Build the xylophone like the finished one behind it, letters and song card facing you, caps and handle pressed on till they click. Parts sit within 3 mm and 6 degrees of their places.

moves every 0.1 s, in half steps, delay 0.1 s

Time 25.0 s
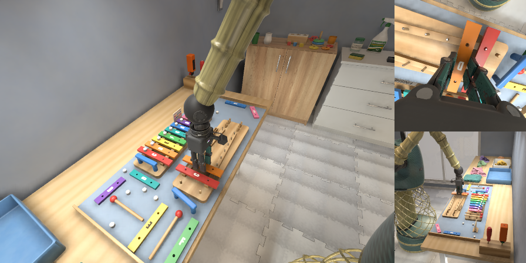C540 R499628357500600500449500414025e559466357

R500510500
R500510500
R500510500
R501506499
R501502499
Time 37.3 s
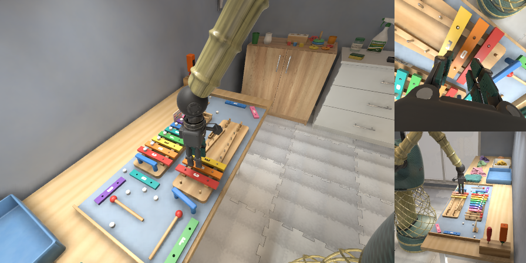C540 R494623355500600501478500402040e562466362

R478500368499418499500
R477500366497418500500
R477500366497418500500
R475500368499418501500
R478512376499422501500e457536476
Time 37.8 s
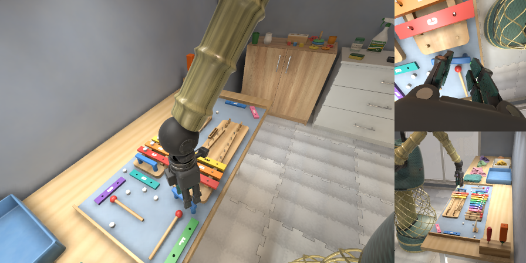C540 R488623319500600501553500415040e554469353

R482532393499432499500
R486540424499452499500
R493538455499474501500
R498522479499488501500
R500508494
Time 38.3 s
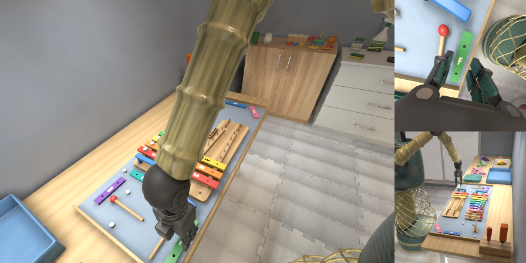C540 R484631297500600501586500448040e542478346

hold
hold
hold
R499512501
R497526503500502500500
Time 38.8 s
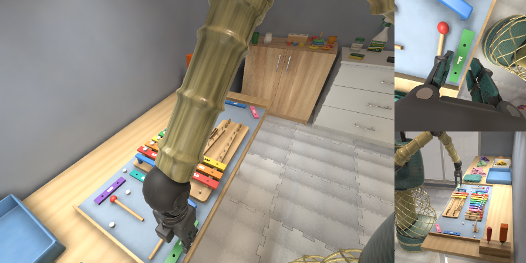C540 R484631297500600500586500449040e541479345

R497534500
R499534499
R500524500
R501512501
R500504500
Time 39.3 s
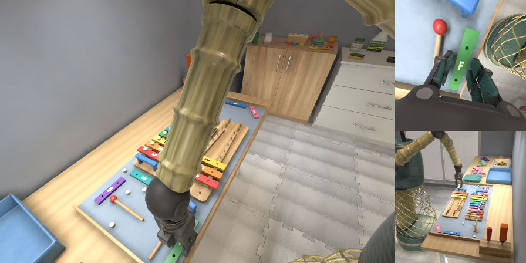C540 R484639298500600500586500448040e537484343

R500502500
R500500500500500500480
hold
hold
hold
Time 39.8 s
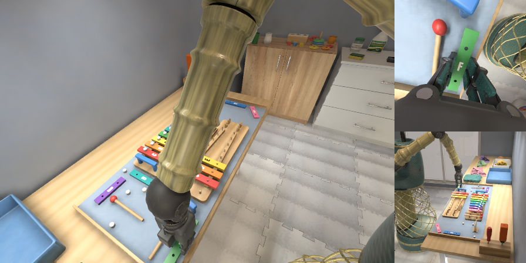C540 R484640298500600500586500448025e537484343

hold
R500500500500500500492
hold
hold
R500488500
R500470500e515486516
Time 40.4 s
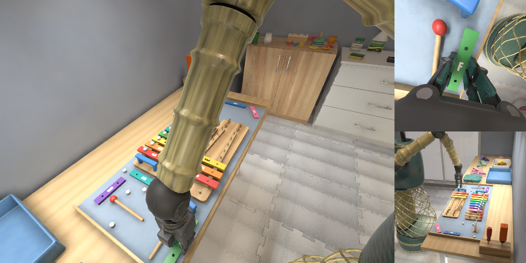C540 R484640298500600500586500448025e537484343

R503442506500496500500
R508420521500488500500
R517428552500470500500
R526452581499452499500
R535478606499438499500e568514629
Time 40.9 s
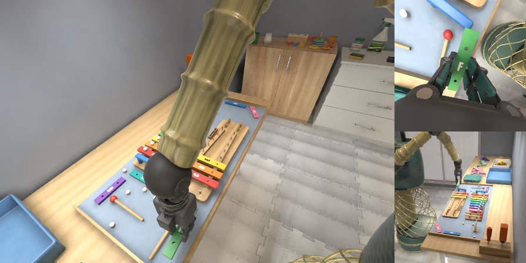C540 R486624303500600501591501458025e547476353

R540494622500430500500e574528635
R544500626500426500500
R543500627500424500500
R541500626500424500500
R543502627501424499500e596540603
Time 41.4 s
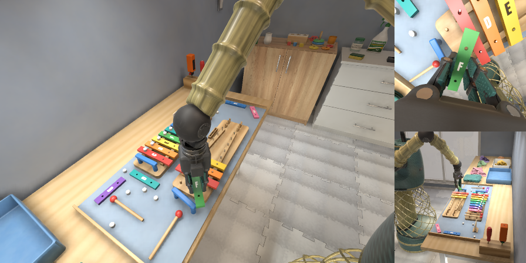C540 R496621335499600499598501522025e568483388

R541500626501426499500e600542593
R538500620500428500500e598540580
R533504602501438501500e580536561
R526510578503452500500e557528542
R514516546503472500500
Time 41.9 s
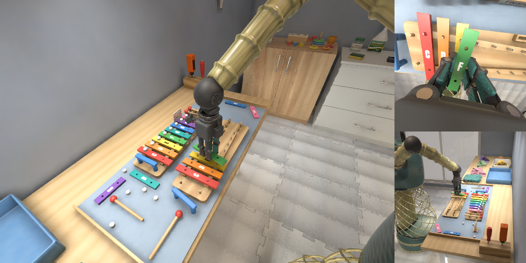C540 R507622368499600499563501578025e595494412

R505516518501488499500
R500510503
hold
hold
hold
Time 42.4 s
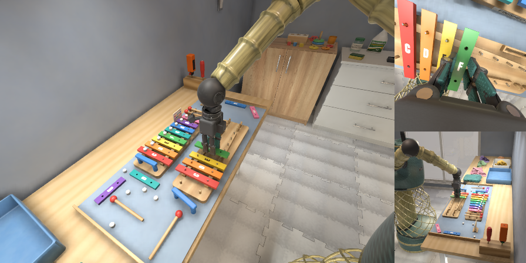C540 R509625375500600500552500586025e598497415

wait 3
R501500499
R503502497500498500500
R503504497
R501508499
R499510499
R499510499
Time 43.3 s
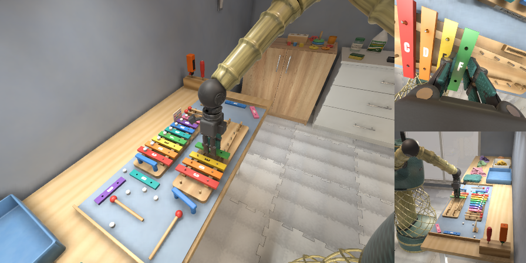C540 R510626374500600500551500586025e597497415

R500510500
R501510501
R501510501
R500510500
R501510499
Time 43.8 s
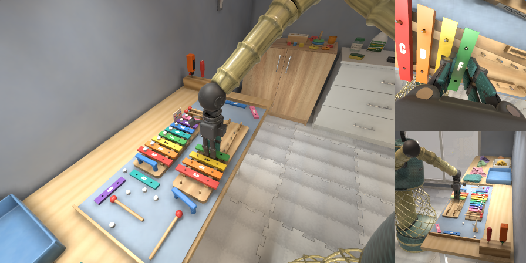C540 R510629374500600500551500586025e596499415

R500510497
R500508497
hold
hold
hold
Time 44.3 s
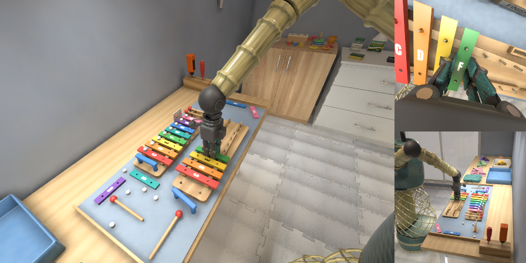C540 R510631374500600500551500586025e595500415

R500500500500500500510
R500500500500500500503
R500492500
R499480499e511496502
R493462496
R483446495
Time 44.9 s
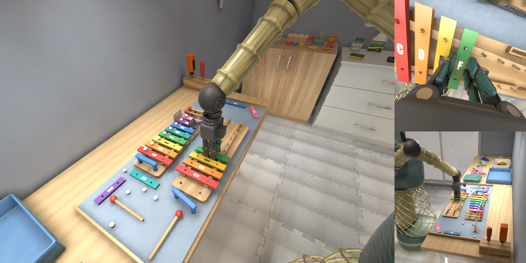C540 R510630374500600500551500586028e596499415

R458450486
R428472474e450498478
R405492467500500500500e423516472
R394500464e411520464
R391500461e408522458
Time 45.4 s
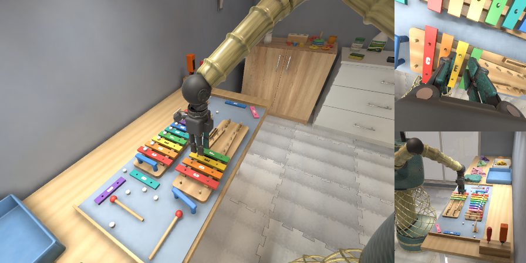C540 R495620369500600500551500586028e587497410

R391498462e412524456
R390500460e415526454
R388500462e415532451
R391502462e419534449
R395504463e423536448
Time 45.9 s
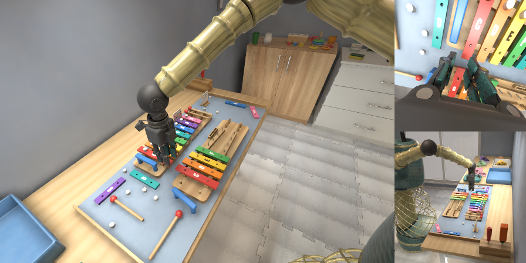C540 R466620359501600500551500586028e563504397

R410518468e432540453
R434542477e446544464
R460552487e461544477
R483544495
R494526500
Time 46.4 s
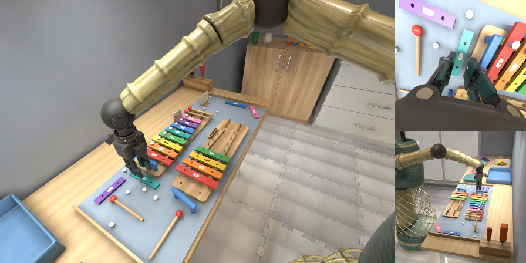C540 R445627351501600500551500586028e546516386

R500510500
hold
hold
hold
hold
R501506501500500500472
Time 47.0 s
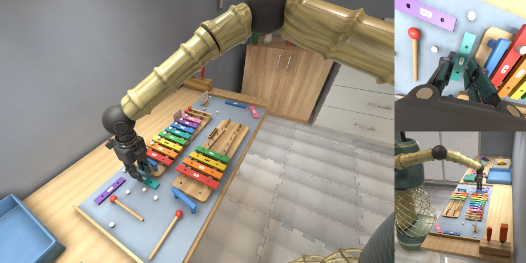C540 R444631351500600500551500586028e545518386

R504512504
R504520504
R503524503
R500526500
R500522500
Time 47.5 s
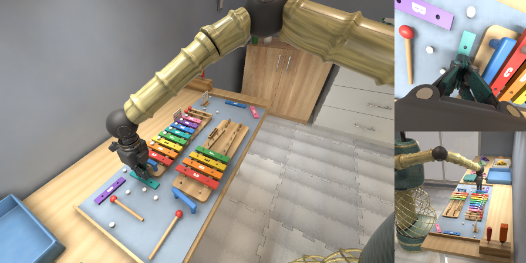C540 R445636352500600500551500586000e544520386

R500514500
R500508500
R500504497
R498504496500502500500
R496504493
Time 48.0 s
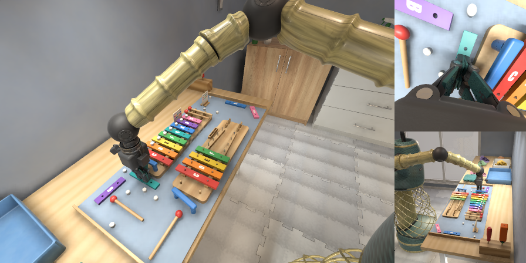C540 R445638352500600500551500586000e544521386

R495504490500500500500
R497504492
R497504492
R496504493
R497502494
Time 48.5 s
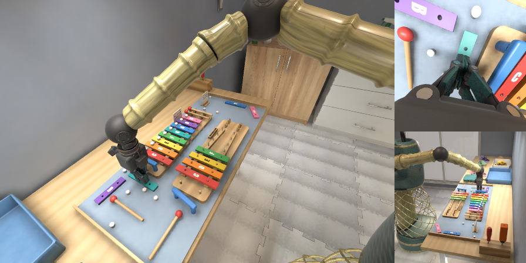C540 R443638350500600500552500586000e542521384

R498500496
R500494497
R499482499
R497472503500500500540e507494507
R496470504e507494507
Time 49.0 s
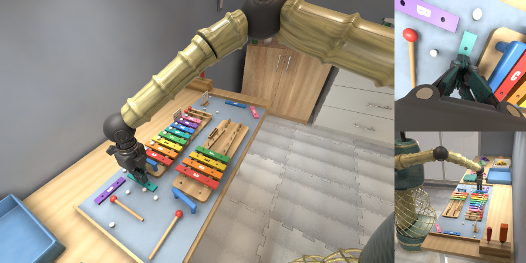C540 R443636350500600500552500586000e542520384

R495476506e504492501
R493484504500498500500
R497492503
hold
R499500501
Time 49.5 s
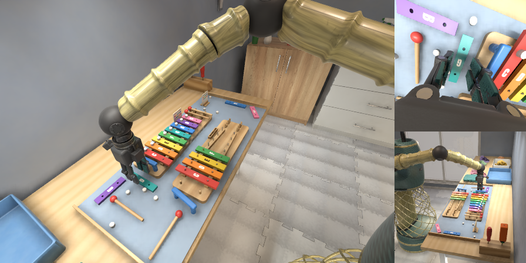C540 R442631351500600500551500586040e544519385

hold
hold
hold
R500512500500502500500
R499526499500504500500
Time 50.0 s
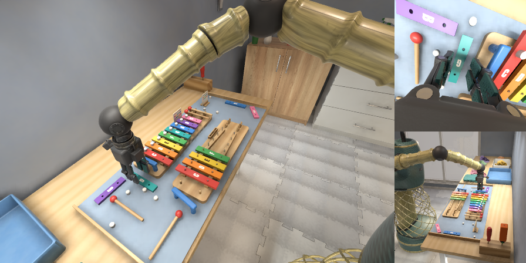C540 R442631351500600500551500586040e543519385

R497534497500504500500
R499532499
R501524499
R501514499
R499506499
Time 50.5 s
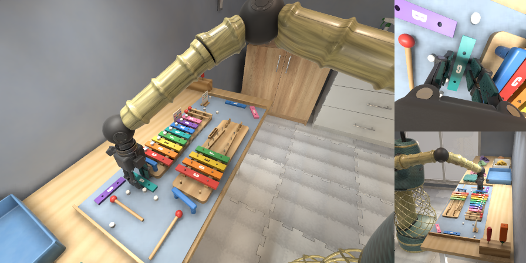C540 R441639351500600500553500585040e541523384

hold
hold
R501498499500500500480
hold
R500500500
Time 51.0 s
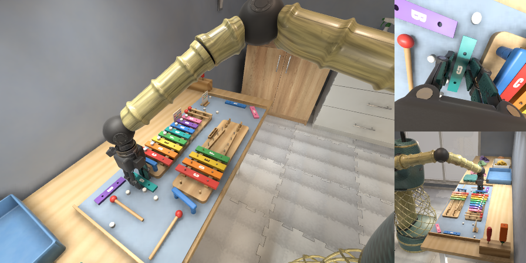C540 R441640350500600500553500585028e541524383

hold
hold
R500500500500500500492
hold
hold
R500488500
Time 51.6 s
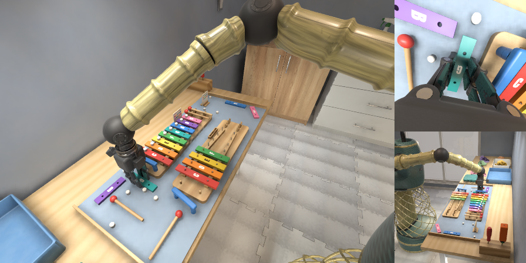C540 R441640351500600500553500585025e541524384

R500470500
R503440500500504500500e516466506
R509418503500510500500e523450508
R523422510500526500500e532440510
R542440517500548500500e539438514
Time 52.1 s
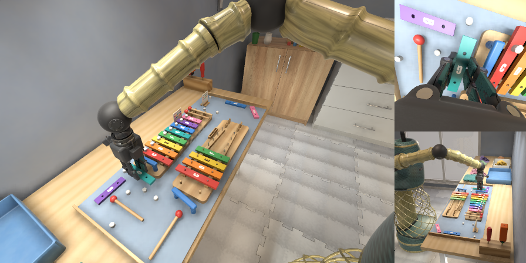C540 R442626351499600500558500582025e544516384

R560466526499572499500e544438517
R575488531499588499500e547436514
R580498531499594499500e546438510
R582500532500596497500e545436504
R582500535500598497500e544434497
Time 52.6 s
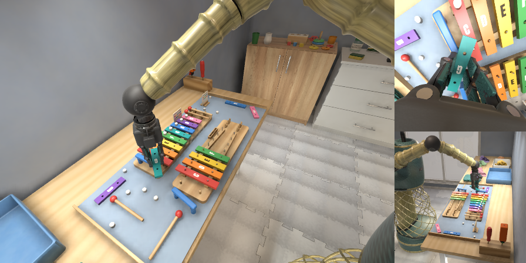C540 R461620359499600500598501521025e556499388

R580500534501598499500e541436491
R580498534501598499500e539434484
R582498532500596497500
R582498532499598499500
R580500534501596499500
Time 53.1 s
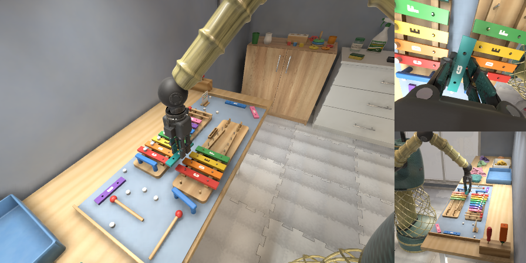C540 R483620368499600500576500435025e568481385

R582500535501596499500
R582498532500598497500
R582498532500598497500e521452462
R579500532501594499500
R572510528500584500500
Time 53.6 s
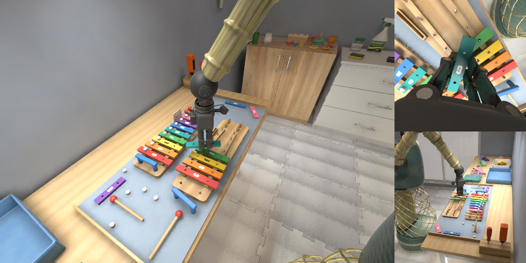C540 R505620377500600500494500400025e574465375

R560520523501572499500
R537526516501548499500
R519526509501524499500
R509516503499508499500
R503504500500502500500
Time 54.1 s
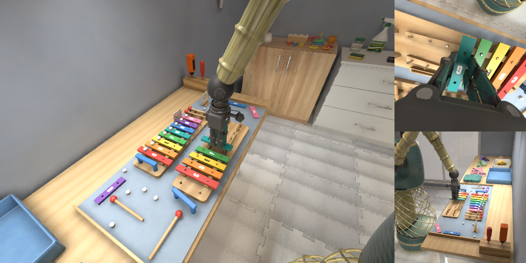C540 R517626382500600500449500414025e573462368

hold
hold
hold
hold
hold
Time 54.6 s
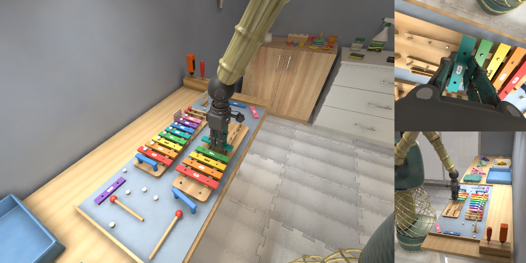C540 R517626382500600500448500414025e572462368

hold
hold
R500502497
R498504496
R497506497
R499508499
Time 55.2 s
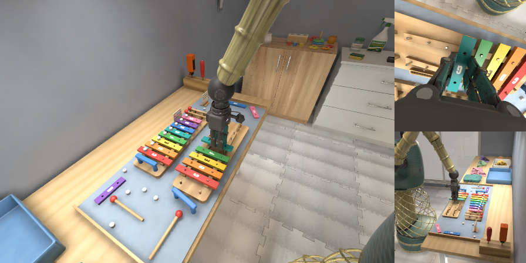C540 R517626381500600500448500414025e572462368

R500510500
R500510500
R500510500
R501510499
R501510499
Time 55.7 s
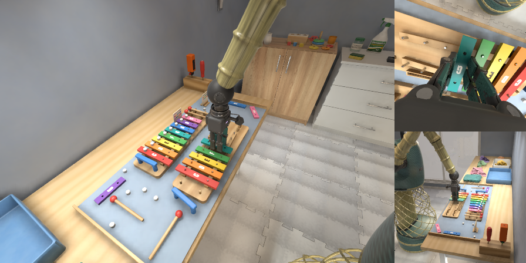C540 R516629382500600500448500414025e570464369

R500510500
R500508500
R500508500
hold
hold
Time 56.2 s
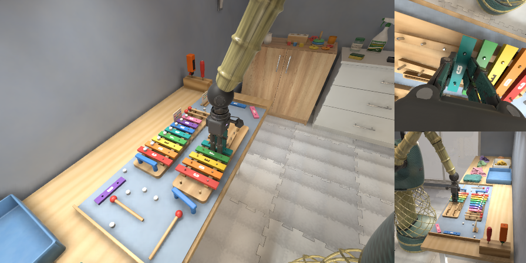C540 R517631381500600500448500414025e568466369

hold
R500500500500500500510
R500500500500500500503
R500494500
R499480499
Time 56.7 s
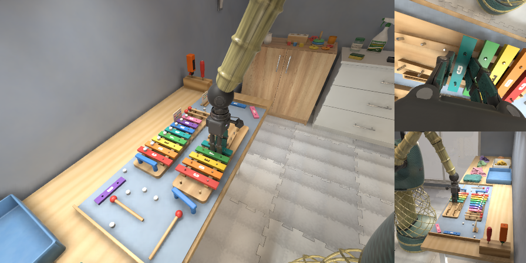C540 R517632382500600500448500414030e568466369

R502466507
R508454521
R519462547499500499508
R528480581e559502557
R535498606e561516573
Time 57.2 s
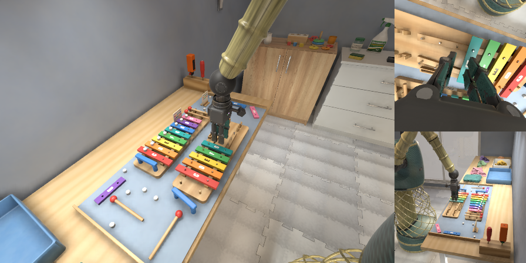C540 R519622389500600500449500414031e576461371

R540502622500500500500e562522574
R544500626e564524573
R543500624e563526567
R543500627
R543500627
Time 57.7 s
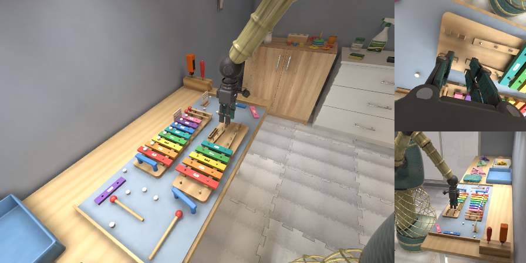C540 R531623422500600499449499414036e594467392

R544500626
R543504624
R541512626
R541522626e544560555
R540530619
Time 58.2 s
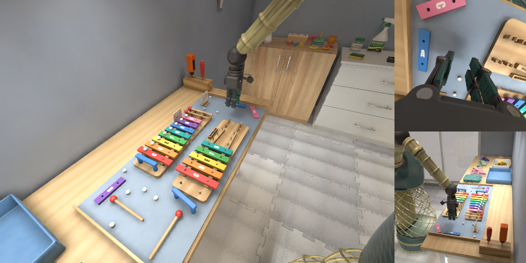C540 R543624457500600499449499414036e609479407

R536532605
R525524575
R511514543
R503504517
hold
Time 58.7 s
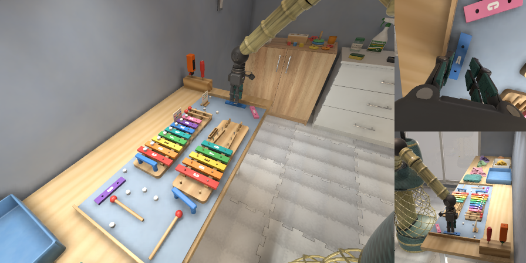C540 R550631479500600499448499414036e616493418

hold
hold
hold
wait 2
R497498497
hold
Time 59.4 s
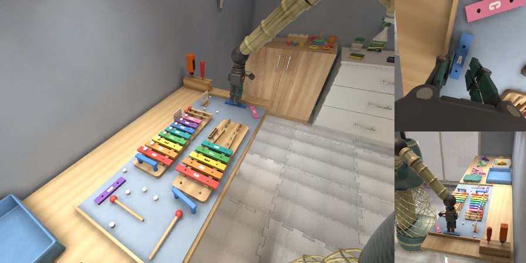C540 R550631479500600500449500414036e616493418

hold
hold
R501512499
R503524500
R501532501
R501532501
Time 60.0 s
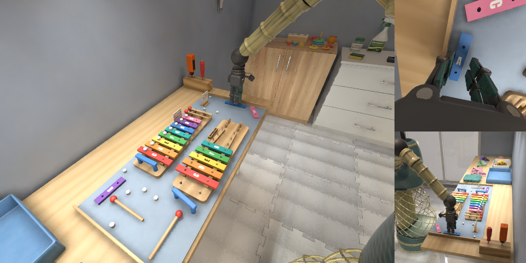C540 R550633479500600500449500414036e615494418

R501522499
R500512497
hold
hold
R500498500500500500484
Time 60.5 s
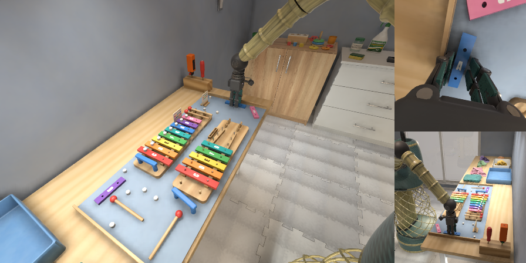C540 R550639479500600500449500414036e613498420

hold
hold
hold
hold
R499498499500500500492
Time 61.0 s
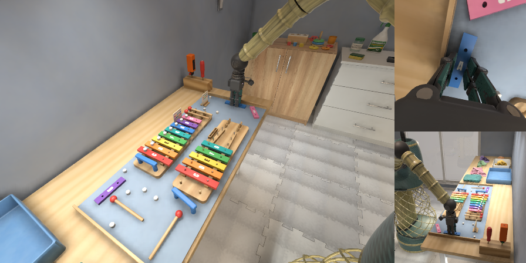C540 R550639479500600500449500414025e613498420

hold
hold
hold
R500486497500496500500
R498470490500490500500
R490440469500472500500
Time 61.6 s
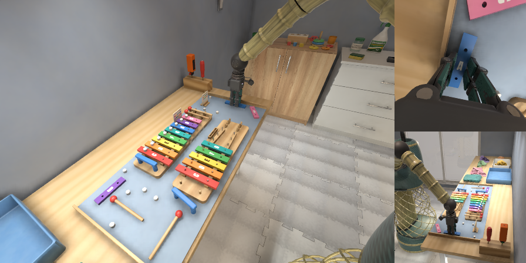C540 R550638479500600500450500414025e614497419

R483420448500450500500e537448480
R473428426500426500500e542454484
R470454409500410500500e536470490
R467480404500402500500
R465494402499398499500
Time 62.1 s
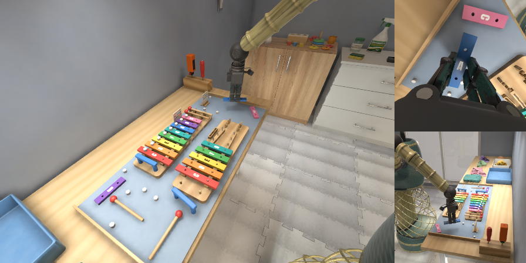C540 R545622463500600501501501400025e622486415

R464498401497398500500
R465498402497402500500e513508507
R467498404499402501500e509512508
R467500404499400501500e502512507
R465500402499398501500e493512507
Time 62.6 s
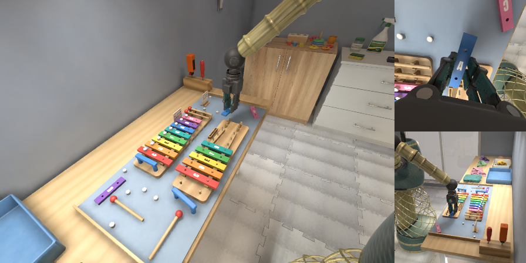C540 R536622437500600501582500443025e625486415

R465498402500400500500e486512506
R467498401499400499500e482514505
R467500401497400500500e477516504
R467500404497402500500e473514502
R468500408499406501500e470514502
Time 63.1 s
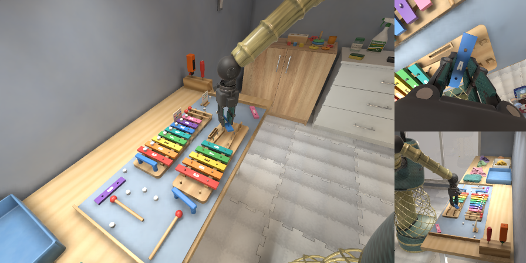C540 R526622410500600501594500534025e620489416

R472504422499418501500e469514501
R481510438499438501500e469516501
R489516465497464500500e479514502
R495516485500484500500e486512503
R498510496500496500500e494508503
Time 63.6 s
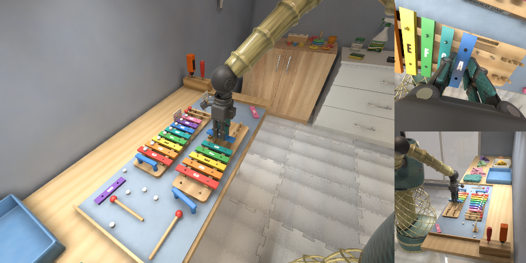C540 R520624392500600500553500585025e611492416

hold
hold
R500500500500500500500
R500500500
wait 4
R500500500
R501500501
